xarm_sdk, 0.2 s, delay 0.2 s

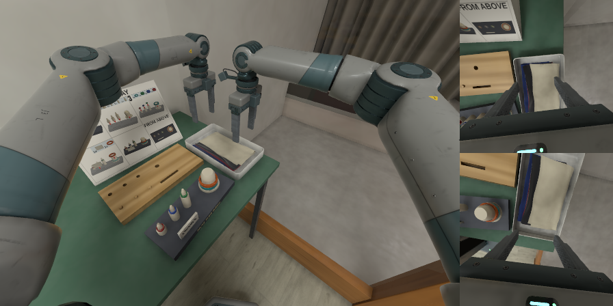R 678 22 173, 0 0 -100, 87 -50 0, 92. L 787 202 173, 0 1 -100, 87 -50 0, 92. Base. Head 7 43. Camera 141 11 566, 72 9 -69, 12 -99 0
right.set_servo_cartesian([678.4, 21.6, 173.1, 179.8, 0.0, 60.1])
right.set_gripper_position(614)
left.set_servo_cartesian([786.8, 201.6, 173.1, 180.0, -0.5, 60.0])
left.set_gripper_position(614)
base.move(0.0, 0.0, 0.0)
head.move(6.8, 42.9)

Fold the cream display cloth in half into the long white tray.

right.set_servo_cartesian([641.2, 13.3, 230.5, 179.8, 0.0, 60.1])
right.set_gripper_position(763)
left.set_servo_cartesian([741.6, 199.5, 230.8, 179.9, -0.6, 60.0])
left.set_gripper_position(760)
